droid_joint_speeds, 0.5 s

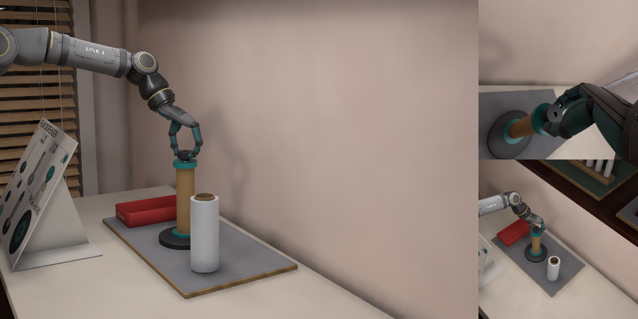R joints -20 51 -26 56 -13 57 65, 655 -19 986, -1 0 -100, 59 -81 0, 28, tips 13 18 104, 17 60 105, 3 58 104. Torso joints 553. Base. Camera 148 -1105 1241, 50 84 -22, 86 -51 1

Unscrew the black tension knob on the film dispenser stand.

[1.13, -0.21, 1.30, 0.27, 0.49, -0.51, -2.50, 0.83, 0.000, 0.000, 0.000, 0.000, 0.000, 0.000, 0.000, 0.000, 0.000, 0.000, 0.000, 0.000, 0.000]
